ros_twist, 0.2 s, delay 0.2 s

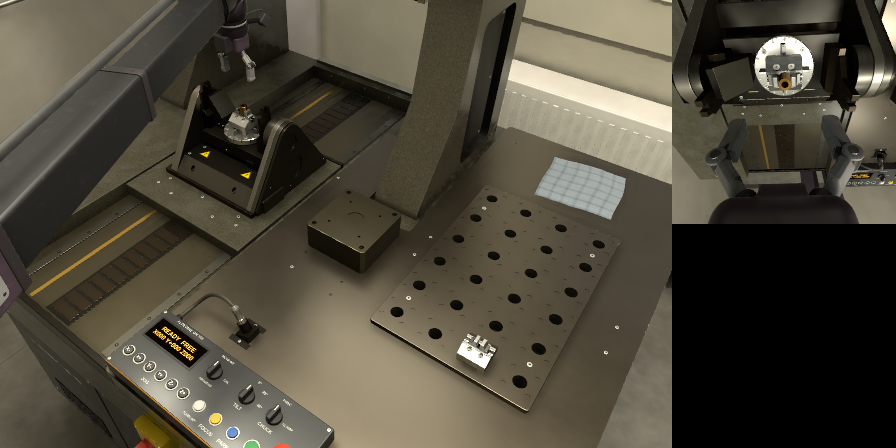R 434 1022 1111, 0 0 -100, 71 -70 0, 66. Camera 488 -152 1737, 10 72 -69, 99 -14 0

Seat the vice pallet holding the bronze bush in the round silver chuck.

finished: true
